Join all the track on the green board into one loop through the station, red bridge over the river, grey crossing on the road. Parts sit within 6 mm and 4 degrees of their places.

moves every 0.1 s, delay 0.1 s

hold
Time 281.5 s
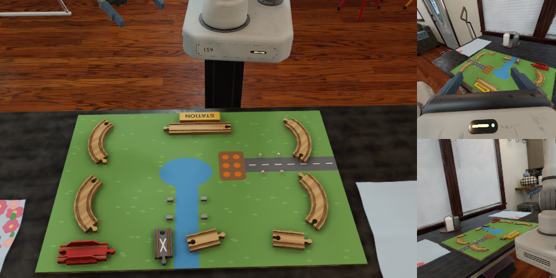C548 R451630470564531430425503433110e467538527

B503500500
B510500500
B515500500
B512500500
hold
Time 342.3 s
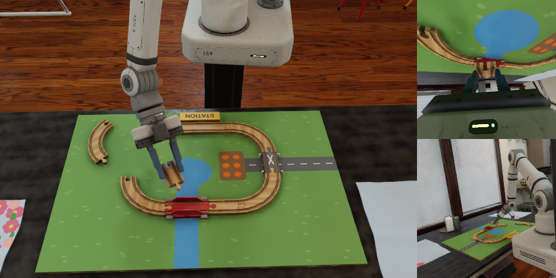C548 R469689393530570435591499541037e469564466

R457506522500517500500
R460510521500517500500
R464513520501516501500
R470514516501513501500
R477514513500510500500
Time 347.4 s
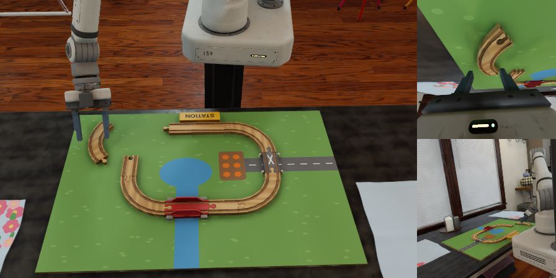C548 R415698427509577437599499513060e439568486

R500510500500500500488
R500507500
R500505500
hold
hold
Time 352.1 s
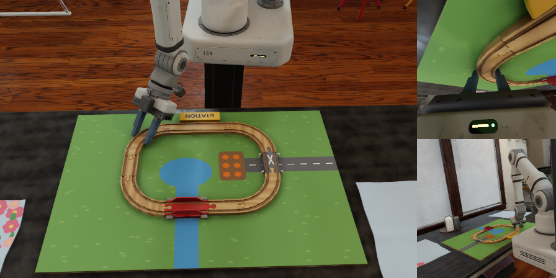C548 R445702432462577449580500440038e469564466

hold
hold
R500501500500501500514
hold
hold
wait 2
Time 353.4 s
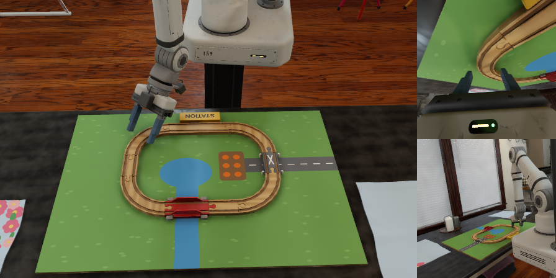C548 R445696432461577450579500439074e472556472

R500464500500500500532
R500465500
R499467500
R499472500
R500479500
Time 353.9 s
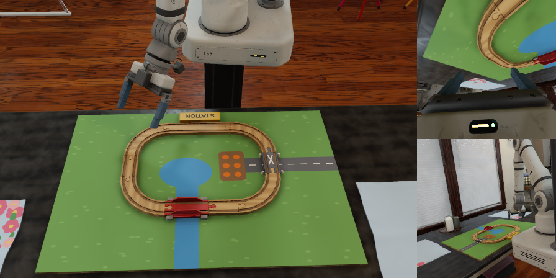C548 R445677432461577449579500439110e481543489

R500486500
R500492500
hold
hold
hold
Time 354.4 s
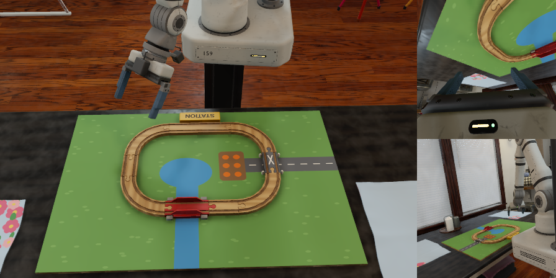C548 R445672432462577450579500439110e483541493

hold
hold
hold
hold
R500499500
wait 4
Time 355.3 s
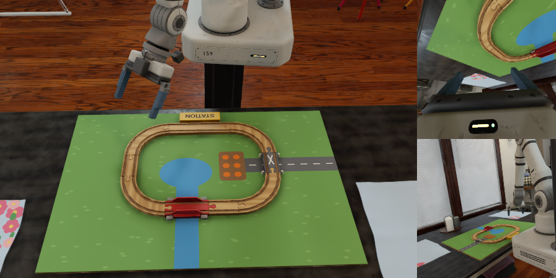C548 R445672432462577450579500439110e483541493

hold
hold
hold
hold
hold
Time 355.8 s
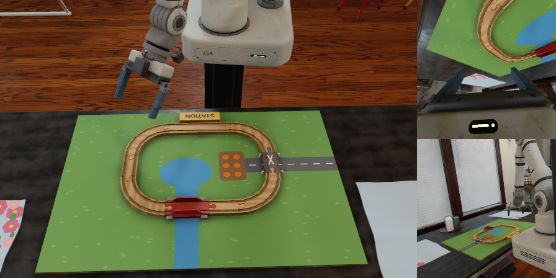C548 R445672432461577450579500439110e483541493

done
